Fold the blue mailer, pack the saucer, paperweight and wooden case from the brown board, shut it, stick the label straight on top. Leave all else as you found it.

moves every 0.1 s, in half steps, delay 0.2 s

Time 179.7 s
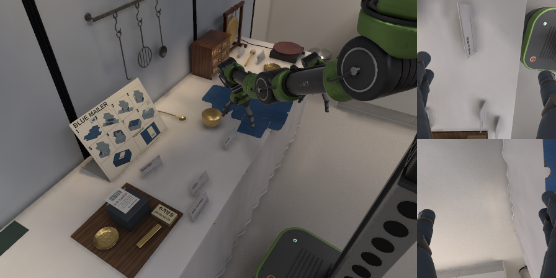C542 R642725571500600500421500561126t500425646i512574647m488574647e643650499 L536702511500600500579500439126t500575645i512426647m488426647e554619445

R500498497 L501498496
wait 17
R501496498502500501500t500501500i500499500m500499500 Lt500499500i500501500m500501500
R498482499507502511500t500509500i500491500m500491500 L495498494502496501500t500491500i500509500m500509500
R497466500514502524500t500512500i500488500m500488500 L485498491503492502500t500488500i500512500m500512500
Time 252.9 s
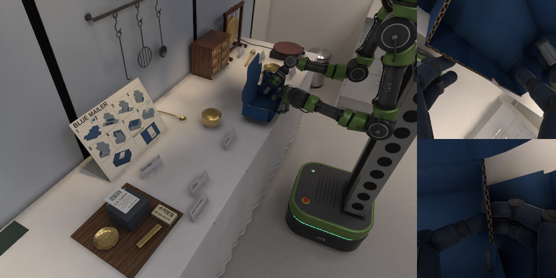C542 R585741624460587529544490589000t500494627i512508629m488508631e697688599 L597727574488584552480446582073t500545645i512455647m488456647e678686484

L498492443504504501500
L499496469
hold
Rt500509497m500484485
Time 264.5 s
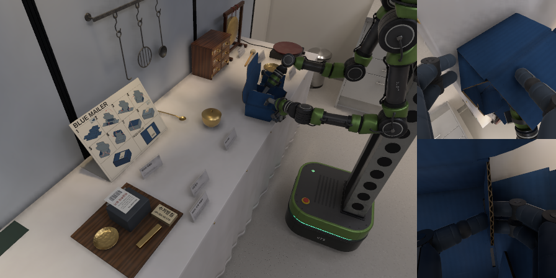C542 R584741624466590527545490589000t500495626i512510631m488508631e694688600 L584728560473573563440436548072t500545646i512456647m488456647e689684484

R506516499502500507500t500513489i500491498 L507506511502494501500
R507520498503500510500 L507508518508490509500t500501500
R507522498503500510500 L504510521513486515500
Rt500512491 L495514519516488522500
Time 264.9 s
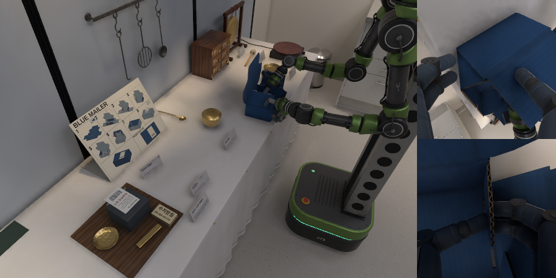C542 R584742624463589528545490589000t500496625i512510631m488509631e695688600 L585729561471572563439435546072t500545646i512456647m488456647e689684484

R503518500500500503500 L486514515518492526500
L482510517511502529500t500501499
L487502517498518529500
L497498523484526528500
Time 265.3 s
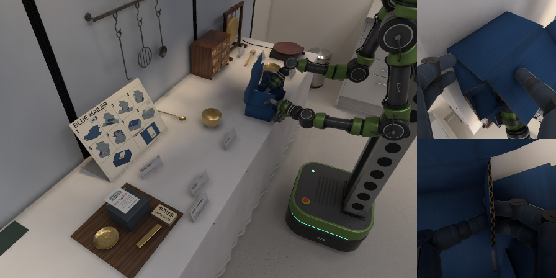C542 R584743624459586530545491589000t500496625i512510631m488509630e697688599 L583730564458560568447423536074t500546645i512456647m488455647e688683481

L508498526476526524500m500502500
L509500525478520521500t500499501
L507500518
Lm500503500
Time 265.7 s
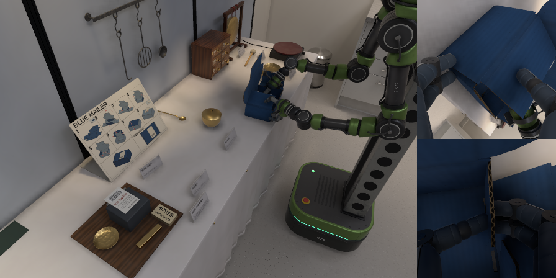C542 R584743624459586530545491589000t500496625i512510631m488509630e697688599 L584730567458561567462421548075t500547645i512456647m488454646e686684482

Lm500504500
hold
Lt500498500m500505500
L499500504497502500500
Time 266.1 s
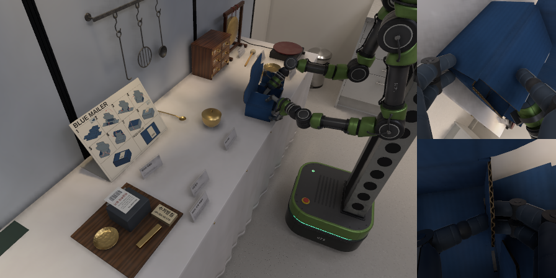C542 R584743624459586530545491589000t500496625i512510631m488509630e697688599 L584730568458562567467421552075t500546646i512456647m488454646e685684482

L497502510489504494500m500506500
L496504515477508487500
L493506519466510481500
L491508521459510478500m500506500
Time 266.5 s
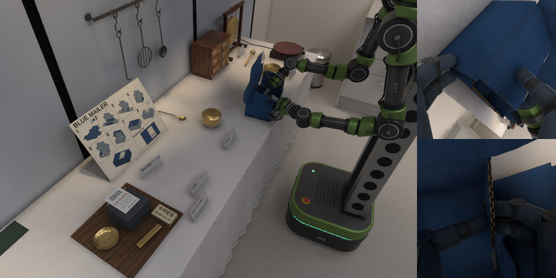C542 R584743624459586530545491589000t500496625i512510631m488509630e697688599 L584730568460564565466423555073t500545645i512456647m488454646e685684482

L491510521456508476500m500505500
L491514521452506473500m500505501
L493518519450504474500m500505501
L491520518448504472500t500500501
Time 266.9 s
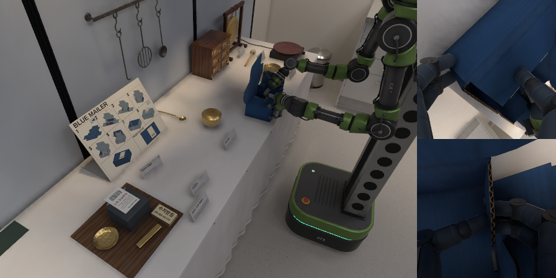C542 R584743624460586530546490589000t500496625i512510632m488509630e697688599 L583732571474584548462445574073t500545645i512454646m488455646e677687485

L493520515451504475500i500502500
L493520512457504477500t500501500m500505500
L495514509471502485500i500503501
L496510505483500492500
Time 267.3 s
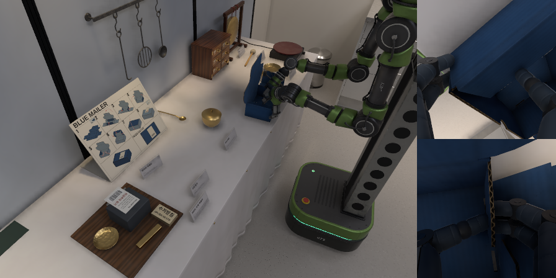C542 R584743624460586530546491589000t500496625i512510632m488509630e697688599 L583735573486595527459470586073t500545646i512454646m488456647e668688490

Rt500511492i500490496m500485492 Li500504501m500504500
hold
Li500505500
Lt500499500i500505500m500503500
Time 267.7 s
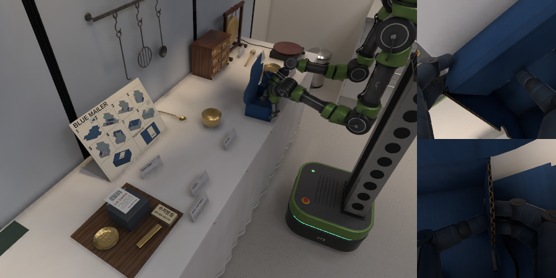C542 R584743624460586530545491589000t500496625i512510631m488509630e697688599 L583736574491598517458481589074t500546645i512454647m488457647e662689495

L500504500498500499500t500496500i500504500m500504500
L501508498497502498500t500491500i500507500m500507500
L502512497495502496500t500486499i500510500m500511499
L502514497492504497500i500511500
L502518497492504497500t500491498i500512499m500510497
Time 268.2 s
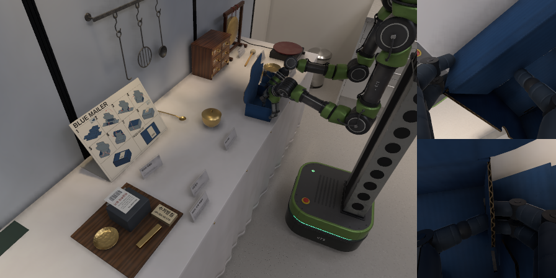C542 R584743624460586530545491589000t500496625i512510631m488509630e697688599 L583737573492598516459482590065t500540645i512456646m488459647e662689495

L502518497492504497500m500509498
L501520496492504497500t500497499
L501520496492506497500i500508500
L502522494492506497500t500498499i500508500m500505498
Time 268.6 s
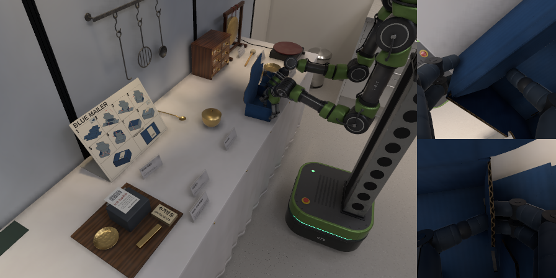C542 R584743624460586530545491589000t500496625i512510631m488509630e697688599 L584738572494599512461487591053t500533644i512461646m488465644e661689496

L502518494492504497500t500498498
L503516492492504497500t500498498m500502498
L502512491492504497500t500498498
L503510490492510497500i500504499
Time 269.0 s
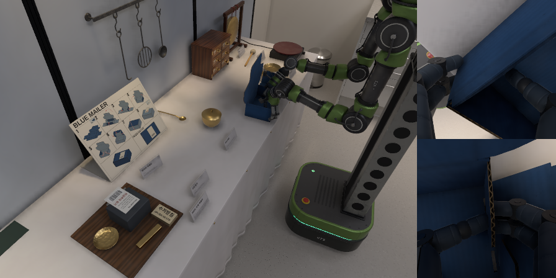C542 R584743624460586530545491589000t500496625i512510631m488509630e697688599 L584741571496600507465492593048t500532642i512465646m488469642e659689497

L505506491492520497500m500500499
L506504489492530497500t500498499i500501499
L506502489491536498500t500497498
L506502489491538498500t500502499i500496499m500497499
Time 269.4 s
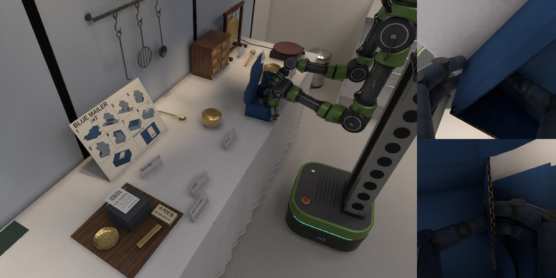C542 R584743624460586530545491589000t500496625i512510631m488509630e697688599 L585742570499600503474496596045t500531641i512469645m488470641e658689498

L506500489494542498500t500505500i500493500m500495500
L503500492498534499500t500505500i500494500m500495500
L501500496500520500500i500497499m500497499
Li500499499m500499499
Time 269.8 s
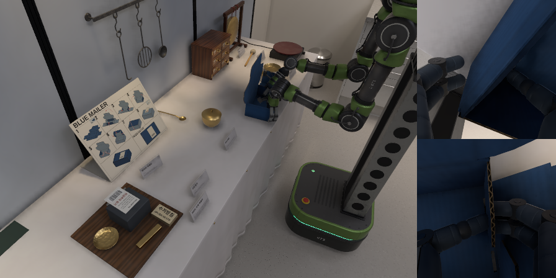C542 R584743624460586530545491589000t500496625i512510631m488509630e697688599 L586743568500600500496500600054t500535640i512463644m488466641e656688499

L500500500t500499499
hold
R500500500500500500500
Li500500499m500500499
hold
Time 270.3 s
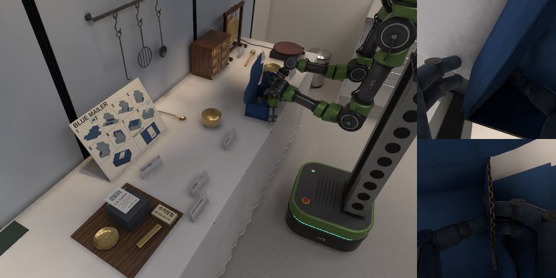C542 R584743624460586530545490589000t500496625i512510631m488509630e697688599 L586743568500600500500500600056t500536639i512462643m488465640e656688500

hold
Lt500499499i500501499
Ri500489495 Li500501500
R503506500t500509494i500491496m500487494 L501500498500502500500m500501500
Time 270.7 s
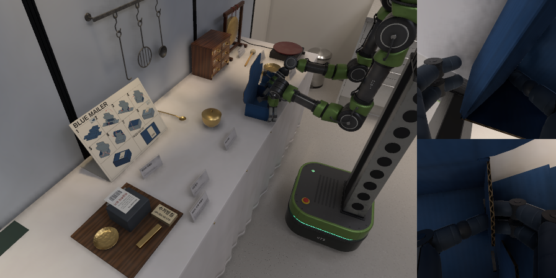C542 R584742624460586530545490589000t500496625i512510632m488509630e698688599 L586743568500600500500500600055t500536639i512463643m488465639e656689500

R504514498498500499500t500508495i500492496m500489494 L501500496500504500500t500498499m500501499
R507520498t500507496i500493497m500490495 L499500494500512500500
R507520498i500494498 L496500495500524500500i500500499
Rt500506497 L492500497502536501500
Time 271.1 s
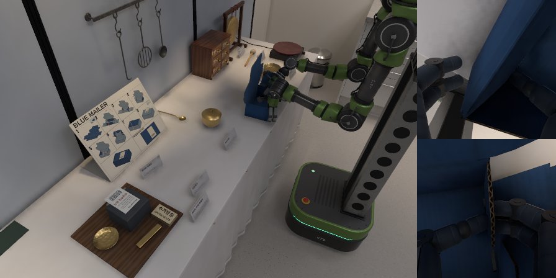C542 R584743624460586530546490589000t500496625i512510632m488509630e698688599 L586743568500600500501500600055t500536638i512464642m488466639e656688500

R506518499497500498500 L487500500502542507500i500500499
Ri500495498m500491496 L485500503505542516500t500498499
Rt500504499i500491495m500492497 L482498504508538526500
L481498505511532534500m500500499
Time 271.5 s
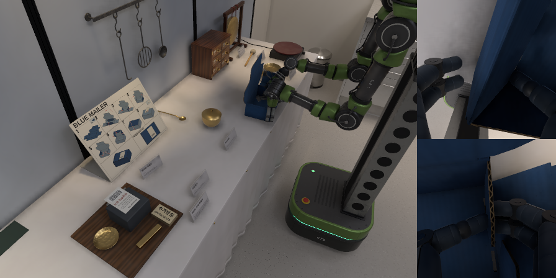C542 R584743624459586530545491589000t500496625i512510632m488509630e698688599 L584743568498600501521499598054t500536638i512464642m488466638e653688501

L481498505513524538500
L485498506513514538500
Ri500492497 Lt500498499i500501499
L496498502505502514500
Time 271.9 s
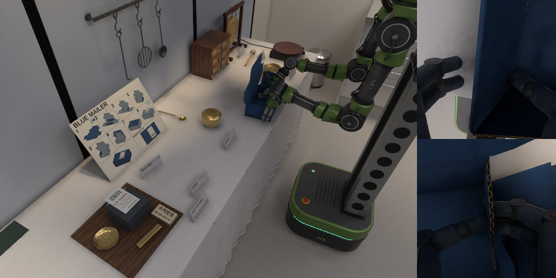C542 R584743624460587529546491589000t500495625i512510631m488509630e697688599 L581742569480597509538499593054t500536637i512464641m488466637e656688499

L497500500
Lm500501499
hold
hold
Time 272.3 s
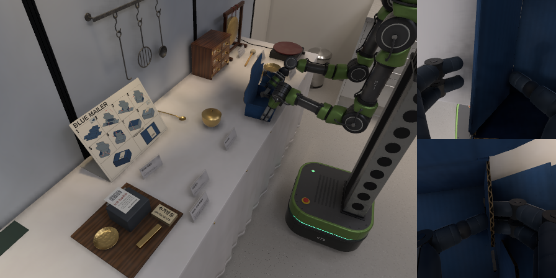C542 R584743624460587529546491589000t500495625i512510631m488509630e697688599 L580742569471595512540500592052t500535637i512465641m488467637e659689497

Lt500498499i500500499
L498500499
hold
L497500498t500498499
Lm500500499
L498498496
L498498496
Li500500499
L498500499t500497499
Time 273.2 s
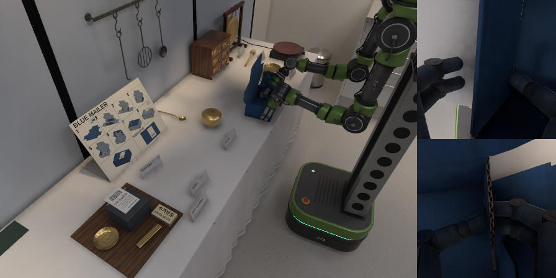C542 R585743624460587529546491589000t500495625i512510631m488509630e697688599 L579742569472595512540500592052t500535636i512465640m488467636e659689497

L498502499
L498504499
L498506499t500497499
L498508499
L501508498i500501500m500501499
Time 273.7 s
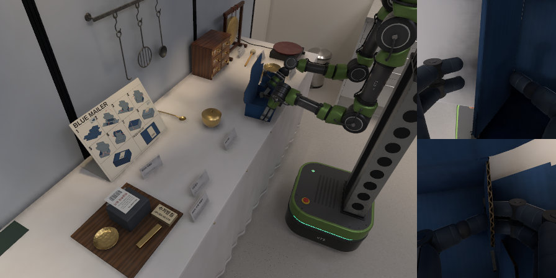C542 R585743624460587529546491589000t500495625i512510631m488509630e697688599 L579742569472595512540500592052t500535635i512465639m488467636e659689497

hold
hold
L500504500
hold
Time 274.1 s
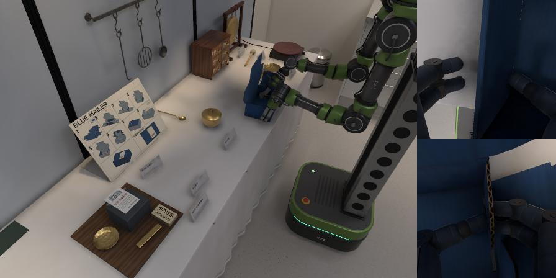C542 R585743624460587529546491589000t500495625i512510631m488509630e697688599 L579743569471595513539500592050t500534635i512466639m488468635e659689497

hold
hold
hold
Ri500493497m500492496
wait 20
Rt500505498i500494498
hold
hold
hold
hold
hold
hold
hold
hold
hold
hold
hold
hold
hold
hold
hold
hold
hold
hold
L501502498
L501500498
hold
L500498497t500498499i500500499
hold
L498498499
L500496500m500500499
hold
L500496500t500497499
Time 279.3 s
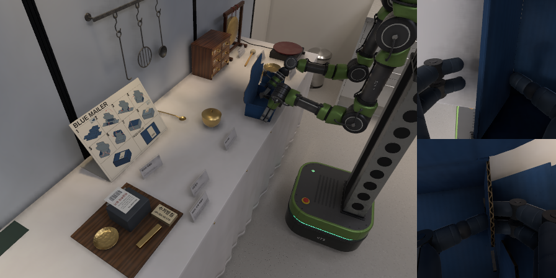C542 R584743624460587529546491589000t500495625i512510631m488509630e697688599 L579743569472595512540500592051t500535634i512466638m488468635e659689497

L501496498
Li500501499
L500496497t500497499
hold
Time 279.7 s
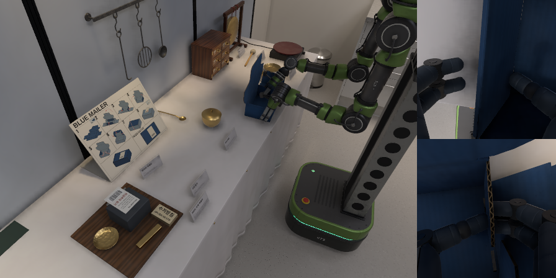C542 R584743624460587529546491589000t500496625i512510631m488509630e697688599 L579742569472595512540500592050t500535634i512466638m488469634e659689497

hold
L500498500t500497499
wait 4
L500498500
L500496500t500499500i500499500m500499500
Lt500502502i500497501m500497503
Lt500504503i500496501m500494504
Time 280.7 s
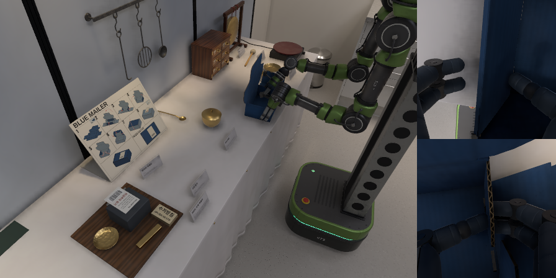C542 R584743624460587529546491589000t500496625i512510631m488509630e697688599 L579742569472595512540500592049t500534633i512467637m488469634e659689497

Lt500504503i500496501m500495504
Lt500504503
hold
hold
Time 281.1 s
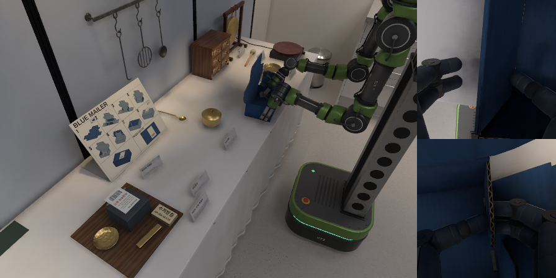C542 R584743624460587529546491589000t500496625i512510631m488509630e697688599 L579741569471595512540500592057t500538636i512464638m488463638e659689497

Li500503495m500503495
L500498500t500499499i500505493m500505493
Lt500499500i500505494m500505494
Lt500499500i500505497m500505497
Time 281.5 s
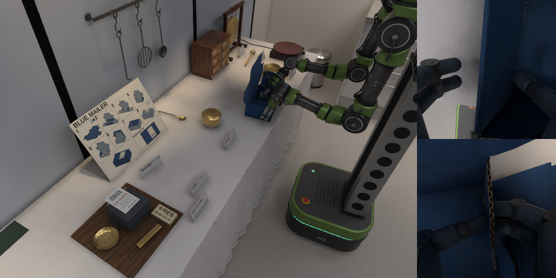C542 R584743624460587529546491589000t500496625i512510631m488509630e697688599 L579741569472595512540500592059t500540638i512465635m488465636e659689497

Li500505499m500504498
Lm500504499
Li500506500m500506500
Li500505500m500505500
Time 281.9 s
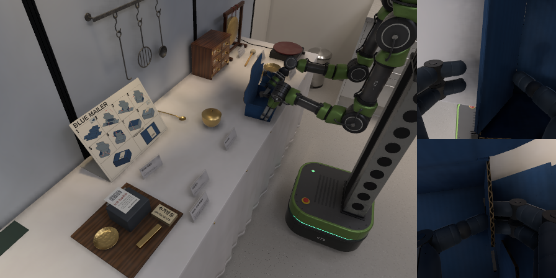C542 R584743624460587529546491589000t500496625i512510631m488509630e697688599 L579741569472595512540500592052t500540638i512471631m488471631e659689497

L501502498i500505500m500505500
Li500505500m500505500
Rt500505497i500494499 L501504498i500505500m500505500
Li500505500m500505500
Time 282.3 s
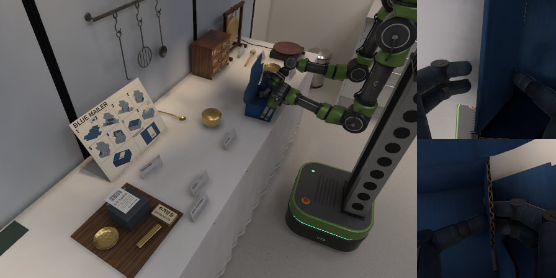C542 R584743624460587529546491589000t500496625i512510631m488509630e697688599 L579741569472595512540500592047t500540638i512477631m488476631e659689497

L500504500i500505500m500505500
Li500505500m500505500
Li500505500m500505500
Li500505500m500505500
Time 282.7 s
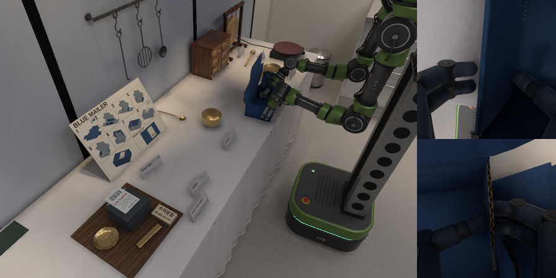C542 R584743624460587529546491589000t500495625i512510632m488509630e697688599 L579742569472595512540500592041t500540638i512483631m488482631e659689497

Li500506500m500505500
Lt500495499i500502498m500502498
Lt500486497i500506496m500506496
Lt500478493i500510493m500510494
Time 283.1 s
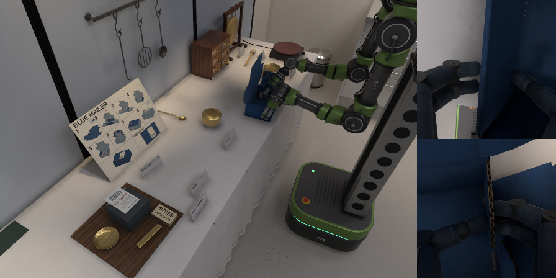C542 R584743624460587529546491589000t500495625i512510632m488509630e697688599 L579742568472595512540500592036t500540638i512487632m488486631e659689497

L502500501t500478493i500511494m500511494
Lt500483493i500512494m500512494
Li500512494
Lt500487494
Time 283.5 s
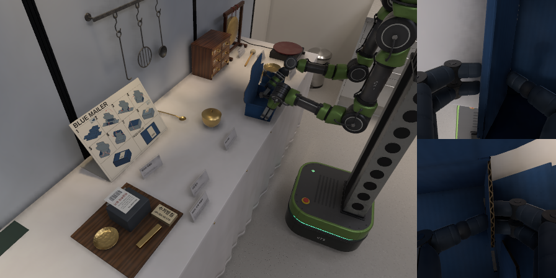C542 R584743624460587529546491589000t500495625i512510632m488509630e697688599 L579742568472595512540500592025t500530635i512488629m488488629e659689497

hold
hold
hold
hold
hold
L502500504
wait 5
L502500504
L502502504
hold
Rt500505499i500493497 L502502504
L502504504
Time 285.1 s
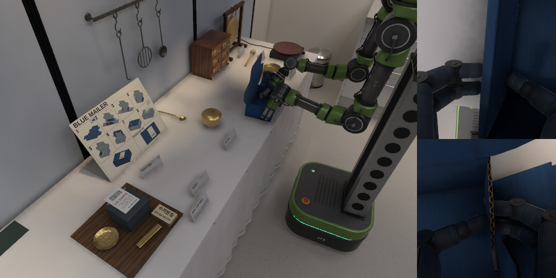C542 R584743624460587530546491589000t500495625i512510632m488509630e697688599 L579743568472595512539500592024t500530635i512489629m488489629e659689497

hold
L502506504
hold
hold
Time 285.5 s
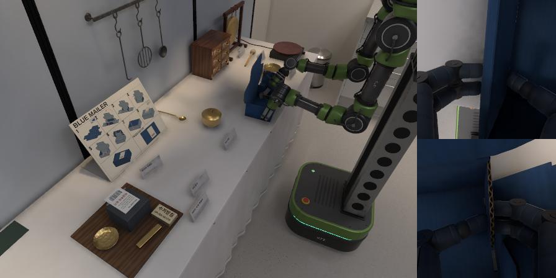C542 R584743624460587530546491589000t500495625i512510632m488509630e697688599 L579743568471595512539500592023t500530634i512489629m488489628e659689497

hold
hold
Lt500493505
hold
hold
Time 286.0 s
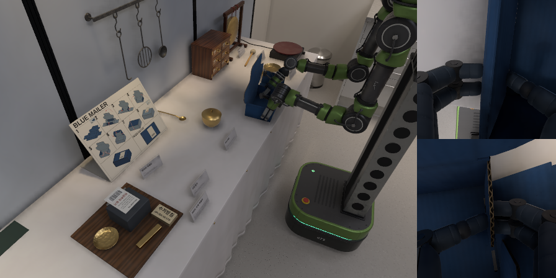C542 R584743624460587530546491589000t500495625i512510632m488509630e697688599 L579743568471595512539500592023t500529634i512490628m488489628e659689497

Lt500494502
Lt500494501
Lt500494502
Lt500493502
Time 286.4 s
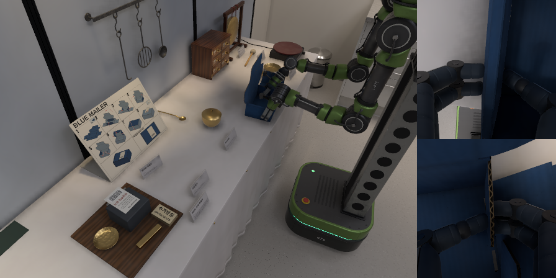C542 R584743624460587530546491589000t500495625i512510632m488509630e697688599 L579743568472595513540500592018t500526640i512491628m488491628e659689497

hold
hold
hold
R506516499t500504499i500494498m500494498
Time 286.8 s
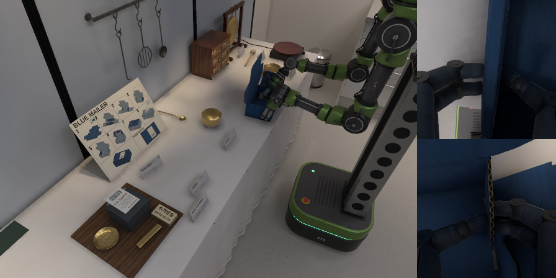C542 R584743624460587530546491589000t500495625i512510632m488509630e697688599 L579743568472595513540499592016t500524643i512491628m488491628e659689497

Rt500502499i500498499m500497499
R506514499t500499500i500501500m500501500
R506512499t500498500i500502500m500502500
Rt500497501i500502500m500503500
R503498500t500496500i500503499m500504499
R505484496t500486502i500510499m500510500 Lt500494500
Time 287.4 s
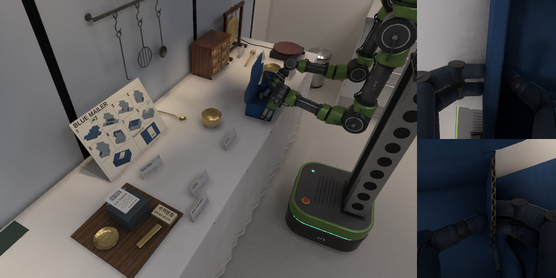C542 R585744624460587529546491589001t500494625i512513632m488510630e698688599 L579743568472595513540499592014t500524643i512493628m488493627e659689497

R508466493t500479503i500518499m500517501 Lt500493501
R512442491t500473512i500523508m500524510 Lt500493501
R516426489t500473518i500520514m500525516 Lt500493501
R517414485t500480514i500514512m500517512 Lt500493501
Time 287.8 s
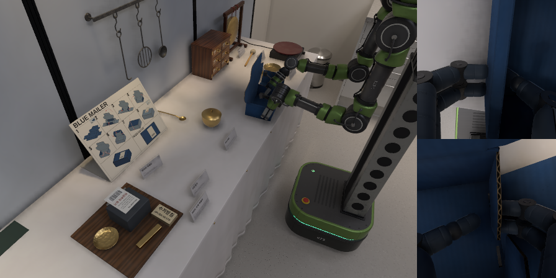C542 R586741623460587529545491589031t500477629i512526632m488524631e699688599 L579743569472595513540499592011t500523645i512494627m488494627e659689497

R516414477497502500500i500506506 Lt500493501
R502420461481506495500t500495502i500506503m500504502
R487430445465512490500
R471442430448518485500i500503501m500502501
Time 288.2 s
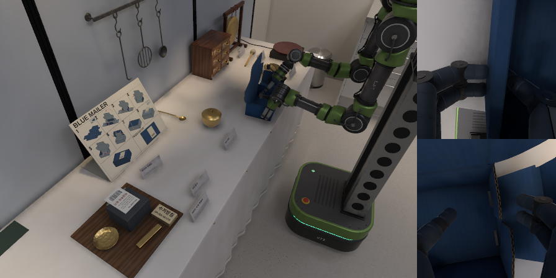C542 R588729621460587529546492589073t500453645i512543645m488545645e701689598 L579743569472595513540499592009t500521647i512495627m488495627e659689497

R462456418442522483500
R457470406445528483500
R452484399452532483500 L503502500
R449500392462536483500
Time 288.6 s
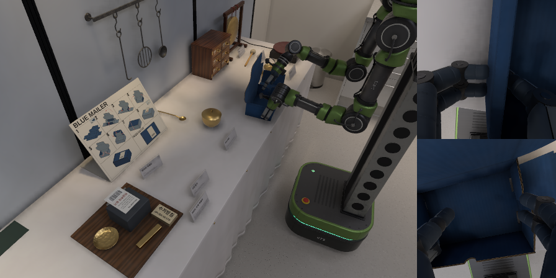C542 R584718608470595507555512582079t500451645i512548647m488548647e691687600 L579743569472595513540499592008t500520648i512495627m488495626e659689497

R450512395469536484500
R459518410477532487500
R469522433482524491500
R482528458489514494500
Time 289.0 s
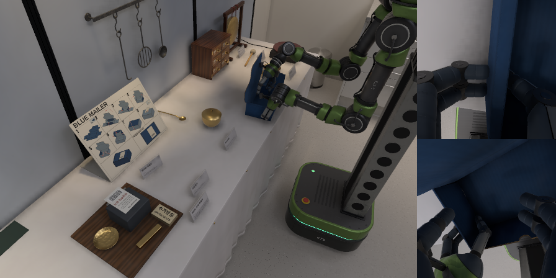C542 R575719591479597491572521566079t500451645i512548647m488548647e683686599 L579743569472595513540499592008t500520648i512495627m488495626e659689497

R492532481
R499524494
hold
R503504500
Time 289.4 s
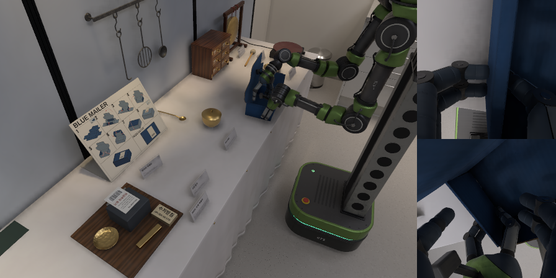C542 R572723583482597487578522558079t500451645i512548647m488548647e681685598 L579743569472595513540499592008t500520648i512495626m488495626e659689497

hold
hold
hold
hold
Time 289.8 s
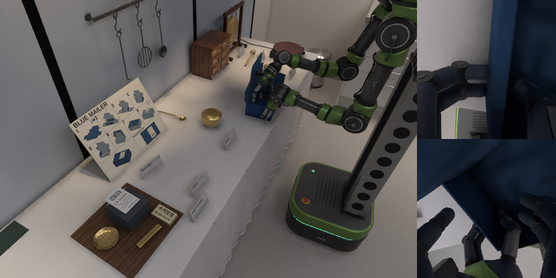C542 R572724583482597486578522558079t500451645i512548647m488548647e682686598 L579743569472595513540499592008t500520648i512495626m488495626e659689497

hold
R504496501
hold
hold
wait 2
